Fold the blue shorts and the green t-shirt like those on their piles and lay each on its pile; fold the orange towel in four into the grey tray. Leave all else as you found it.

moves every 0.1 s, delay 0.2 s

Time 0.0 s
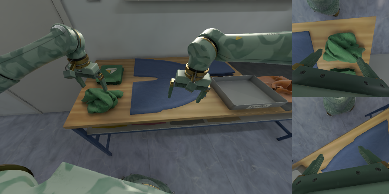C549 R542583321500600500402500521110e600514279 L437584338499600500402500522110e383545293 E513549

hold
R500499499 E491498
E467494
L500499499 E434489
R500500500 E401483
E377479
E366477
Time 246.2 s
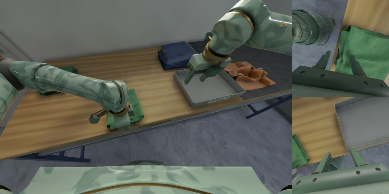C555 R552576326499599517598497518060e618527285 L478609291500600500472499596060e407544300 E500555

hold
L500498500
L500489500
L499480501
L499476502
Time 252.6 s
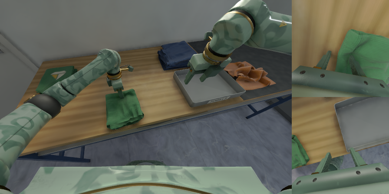C555 R552576326499599517598497518060e618526285 L464616337502600492531492405057e412574291 E500555

L500502497500500500500
L499503498500500500490
L500503497500500500490
L500503498500500500494
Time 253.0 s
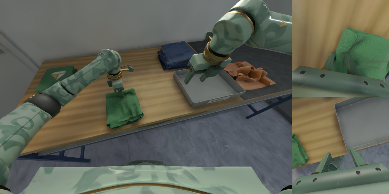C555 R552576326499598517598497518060e618527285 L464616336502600491531490406034e412573292 E500555

L500503497
L499504497499500500492
L499504497
L499504498499500500494
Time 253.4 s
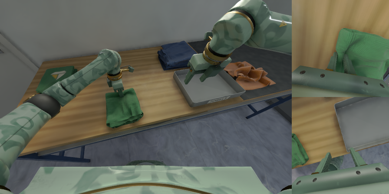C555 R552576326499598517598497518060e618527285 L465616335502599490531490406020e411573292 E500555

L499504497
L499504497499500500495
L499504497500500500495
L500504498500500500500
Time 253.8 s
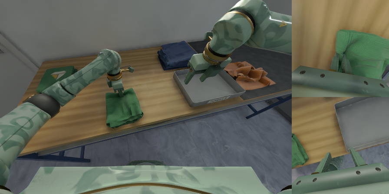C555 R552576326499598517598497518060e618527285 L465616334503599488531488406010e411573292 E500555

hold
hold
L499498498
L500491497501500500500
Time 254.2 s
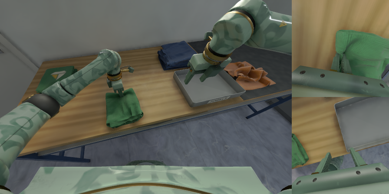C555 R552576326499599517598497518060e618527285 L465616334503599488531488406007e411573292 E500555

L500486497502500500500
L501483497502500500500
L501482497
L500482497501500501500
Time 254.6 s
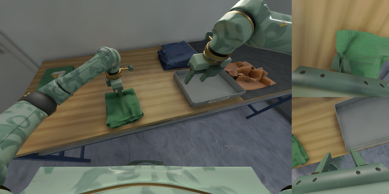C555 R552576326499599517598497518060e618526285 L465612333503599490531490406007e410571292 E500555

L501477495503500501500
L502471492504500501500
L502469490503500501500
L502469490503500501500
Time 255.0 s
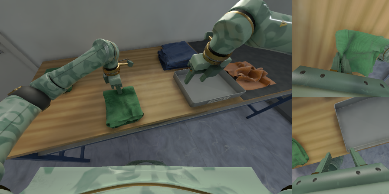C555 R552576326499599517598497518060e618526285 L466603331502600494531493405007e407565294 E500555

L502469490503500501500
L502468490503500501500e496477505
L501469491502499500500
L501470492501498500500
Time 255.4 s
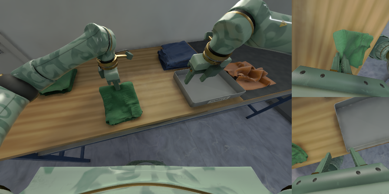C555 R552576326499599517598497518060e618526285 L466589327500600499532499405007e404555296 E500555

L500471493500498500500
L499471494499498500500
L499470494499498500500
L499470493500498500500e496467499
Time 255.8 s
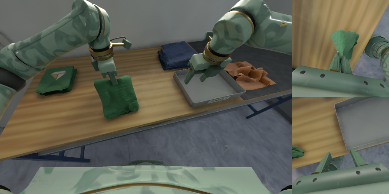C555 R552576326499599517598497518060e618526285 L467577324500600500534500406007e403545298 E500555

L500471493500498500500
L500472493500498500500
L500483496
L500494498
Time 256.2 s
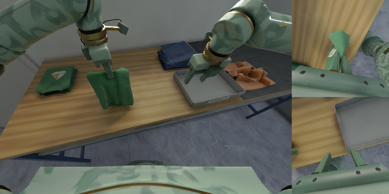C555 R552576326499599517598497518060e618526285 L466564322500600500537500407007e401532298 E500555

hold
hold
hold
hold
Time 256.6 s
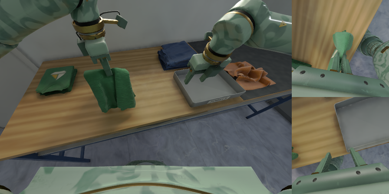C555 R552576326499599517598497518060e618527285 L466561321500600500538500407007e401528297 E500555

hold
hold
hold
hold
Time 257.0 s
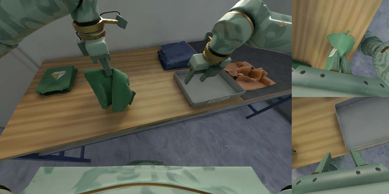C555 R552576326499599517598497518060e618527285 L466561321500600500538500407007e401528297 E500555

hold
hold
hold
hold
